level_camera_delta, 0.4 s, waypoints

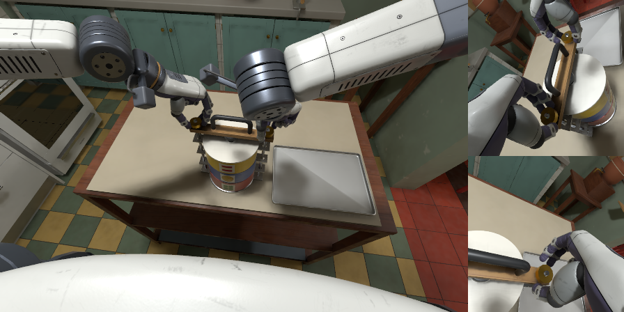R 78 363 319, 0 100 0, 49 0 87, 36, tips 15 21 124, 23 73 125, 6 72 126, -10 40 66, -21 39 60. L -95 361 345, 0 100 0, -87 0 -49, 21, tips 15 -29 124, 24 -65 125, 6 -65 125, -10 -43 56, -22 -42 51. Base. Head 7 56. Camera 603, 0 83 56, 100 0 0

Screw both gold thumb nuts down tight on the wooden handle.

R502500499499422501498t500501500i500498500m500499499r500500500l500500500 L502500498500490500514t500508500i499493500m500493500r500501502l501501502 B500500500 E501500
